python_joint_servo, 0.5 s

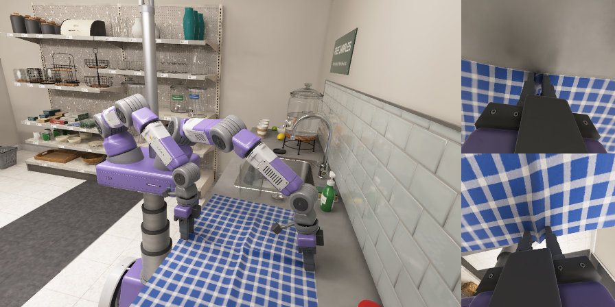R joints -54 80 6 72 -23 47 -11, 297 296 14, 0 0 -100, 100 -8 0, 30. L joints 40 58 -43 58 28 45 13, 330 710 16, 2 21 -98, 100 -8 0, 18. Torso joints 335. Camera 990 581 584, -92 -19 -34, -22 97 5
right.servo_j([-0.941, 1.400, 0.099, 1.251, -0.402, 0.829, -0.194])
right.gripper.move(0.030)
left.servo_j([0.694, 1.018, -0.753, 1.006, 0.488, 0.777, 0.234])
left.gripper.move(0.018)
torso.move(0.335)

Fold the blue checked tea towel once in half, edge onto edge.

right.servo_j([-0.940, 1.409, 0.098, 1.245, -0.402, 0.831, -0.195])
right.gripper.move(0.008)
left.servo_j([0.698, 1.025, -0.751, 0.999, 0.489, 0.779, 0.235])
left.gripper.move(0.001)
